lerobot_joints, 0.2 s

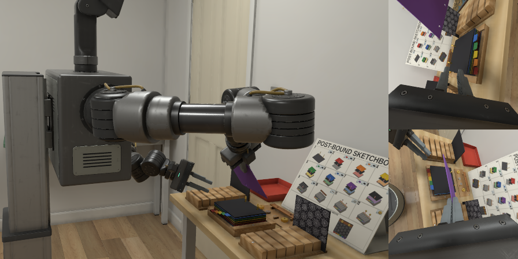R joints 94 49 -88 137 -58 -24 74, 490 -149 231, 50 49 -72, 82 -1 57, 1. L joints 40 38 -94 130 44 -49 -49, 478 69 106, 79 -52 -34, -39 0 -92, 20. Torso joints 738. Base. Camera -143 -1144 544, 41 89 -17, 91 -41 3
{"right_j1.pos": 94.3, "right_j2.pos": 48.7, "right_j3.pos": -88.4, "right_j4.pos": 137.1, "right_j5.pos": -57.7, "right_j6.pos": -24.5, "right_j7.pos": 74.0, "right_grip.pos": 1, "left_j1.pos": 40.1, "left_j2.pos": 38.1, "left_j3.pos": -94.3, "left_j4.pos": 130.1, "left_j5.pos": 43.7, "left_j6.pos": -49.4, "left_j7.pos": -49.5, "left_grip.pos": 18, "t1.pos": 737.5, "forward.pos": 0.0, "left.pos": 0.0, "turn_left.pos": 0.0}

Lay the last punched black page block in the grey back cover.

{"right_j1.pos": 91.1, "right_j2.pos": 44.0, "right_j3.pos": -89.7, "right_j4.pos": 140.8, "right_j5.pos": -58.0, "right_j6.pos": -39.0, "right_j7.pos": 74.7, "right_grip.pos": 0, "left_j1.pos": 56.2, "left_j2.pos": 43.7, "left_j3.pos": -99.8, "left_j4.pos": 133.9, "left_j5.pos": 22.0, "left_j6.pos": -57.0, "left_j7.pos": -18.3, "left_grip.pos": 18, "t1.pos": 737.6, "forward.pos": -0.1, "left.pos": 0.0, "turn_left.pos": 0.0}
